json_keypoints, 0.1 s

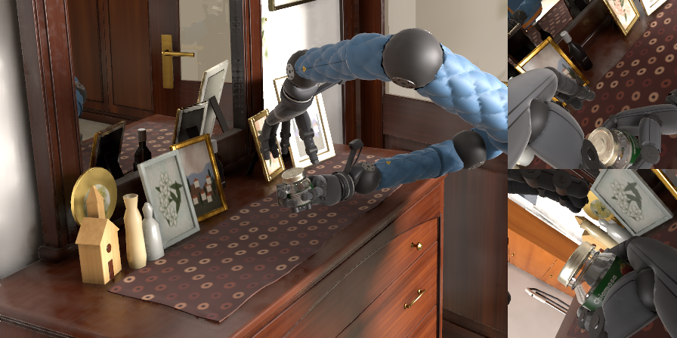R 527 307 111, -28 96 4, 96 28 -8, 17, tips 19 33 119, 26 76 122, 6 57 118, -14 43 57. L 545 278 196, -10 -9 -99, -92 39 5, 96, tips 17 12 122, 29 -105 124, 6 -106 124, -18 -105 121. Camera -296 1724 688, 52 -80 -30, -84 -53 -5
{"right": {"points": [560.5, 192.2, 106.7, 509.7, 302.3, 112.9, 544.9, 312.6, 110.0], "thumb": [19.0, 33.2, 119.3], "index": [26.2, 75.9, 122.5], "middle": [5.6, 57.0, 117.9], "ring": [-13.6, 43.1, 56.7]}, "left": {"points": [556.1, 288.6, 314.7, 491.4, 300.4, 198.8, 597.9, 254.8, 192.7], "thumb": [17.2, 12.0, 122.2], "index": [29.0, -105.3, 123.7], "middle": [5.6, -105.7, 124.5], "ring": [-17.8, -105.4, 121.5]}}

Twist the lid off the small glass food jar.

{"right": {"points": [560.7, 192.5, 107.0, 516.8, 304.6, 112.3, 537.8, 310.8, 110.6], "thumb": [25.1, 69.3, 101.2], "index": [25.3, 57.9, 120.3], "middle": [5.6, 53.0, 116.6], "ring": [-13.5, 43.2, 56.7]}, "left": {"points": [560.5, 297.7, 305.8, 500.0, 300.3, 190.7, 592.2, 261.0, 185.1], "thumb": [17.2, 1.2, 123.3], "index": [27.9, -93.7, 124.4], "middle": [5.6, -93.3, 124.5], "ring": [-16.8, -94.5, 121.0]}}
